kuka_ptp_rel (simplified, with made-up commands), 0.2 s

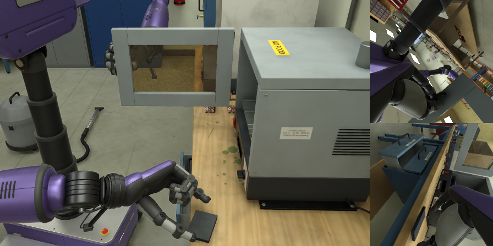R joints 13 51 -22 98 86 -26 -110, 847 -463 48, 88 -6 -47, 8 100 2, 79, tips 27 10 218, 26 154 219, 11 76 130, -17 70 116, -37 68 104. L joints 91 54 -138 128 -145 -46 100, 417 50 257, 45 -88 18, 89 46 1, 0, tips 26 -66 217, 36 -89 218, 7 -93 219, -22 -95 212, -48 -94 191. Torso joints 592. Camera 988 -1104 772, -22 82 -53, 97 25 -1

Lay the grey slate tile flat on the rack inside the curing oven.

R: PTP_REL {A1 0.36, A2 -1.46, A3 -0.21, A4 -2.11, A5 1.55, A6 -0.15, A7 -3.12}
R: GRIP(78.4)
